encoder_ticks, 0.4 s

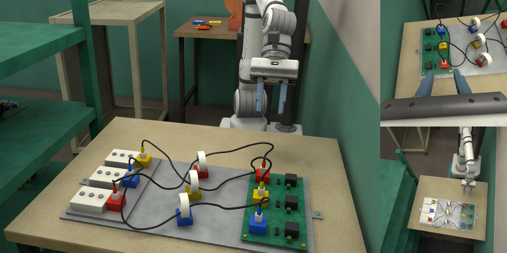R joints -13 -10 113 -14 39 -159, 533 74 169, 64 0 -76, -1 -100 0, 40. Torso joints 194. Base. Camera 1337 72 519, -87 -21 -45, -23 97 0
1902,1935,3331,1893,2487,238,40,194,0,0,2048

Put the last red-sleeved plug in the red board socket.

1901,1934,3329,1892,2490,240,40,194,0,0,2048
